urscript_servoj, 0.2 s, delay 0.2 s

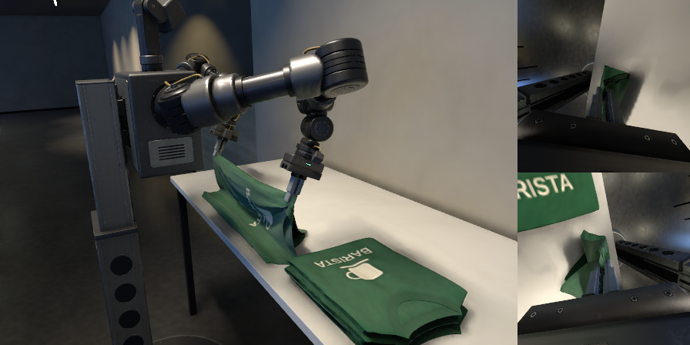R joints 110 43 -120 127 -72 25 80, 337 -297 178, -41 0 -91, -91 0 41, 5. L joints 111 47 -123 126 -75 26 73, 337 332 179, -41 0 -91, 91 0 -41, 7. Torso joints 762. Base. Camera -163 -1207 555, 39 88 -28, 91 -42 -4
servoj([1.9126, 0.7531, -2.0993, 2.2214, -1.2647, 0.4423, 1.3909]) # right
rq_move(243) # right
servoj([1.9449, 0.8268, -2.1480, 2.1934, -1.3079, 0.4460, 1.2710]) # left
rq_move(239) # left
set_torso([0.762])
set_base([0.000, 0.000, 0.0000])

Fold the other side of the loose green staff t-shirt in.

servoj([1.9629, 0.7712, -2.0758, 2.2864, -1.2858, 0.5512, 1.4377]) # right
rq_move(240) # right
servoj([2.0335, 0.8368, -2.1844, 2.2605, -1.2990, 0.5537, 1.3046]) # left
